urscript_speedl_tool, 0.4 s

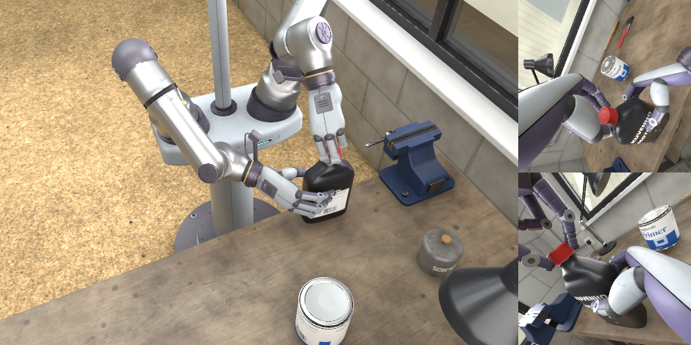R 150 867 725, 89 30 34, 35 0 -94, 49, tips 17 18 137, 25 83 138, 6 83 138, -15 83 134. L 161 759 729, 34 94 -2, 2 1 100, 31, tips 17 -26 136, 25 -74 138, 6 -73 138, -11 -27 71. Camera 1881, 0 75 66, 100 0 0

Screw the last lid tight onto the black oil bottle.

speedl(in_tool([0.000, 0.000, 0.000, 0.00, 0.00, 0.00]), a=5) # right
rq_move(173) # right
set_thumb([0.000, 0.000, 0.000]) # right
set_index([0.000, 0.000, 0.000]) # right
set_middle([0.000, 0.000, 0.000]) # right
set_ring([0.000, -0.002, 0.000]) # right
speedl(in_tool([0.003, 0.003, 0.003, 0.36, 0.04, 1.12]), a=5) # left
rq_move(217) # left
set_thumb([0.000, 0.000, 0.000]) # left
set_index([0.000, 0.000, 0.000]) # left
set_middle([0.000, 0.000, 0.000]) # left
set_ring([0.000, 0.000, 0.000]) # left
